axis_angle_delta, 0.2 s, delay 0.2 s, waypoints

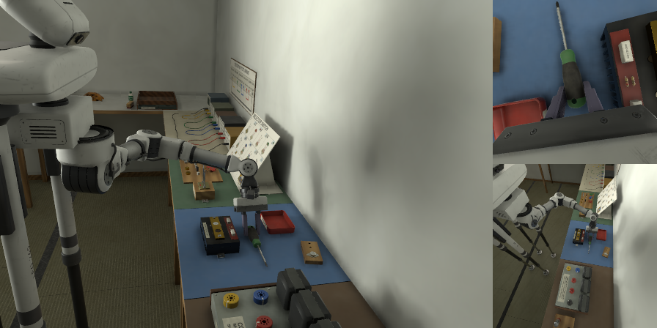R 711 177 20, 5 -43 -90, -99 -11 -1, 33. Base. Camera 491 -907 709, 16 92 -37, 99 -14 7

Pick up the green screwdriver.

position: 0.7 0.4 4.3; rotation: 0.59 -0.67 -0.45 8.1; gripper: 0.0
base: 0.0 0.0 0.0
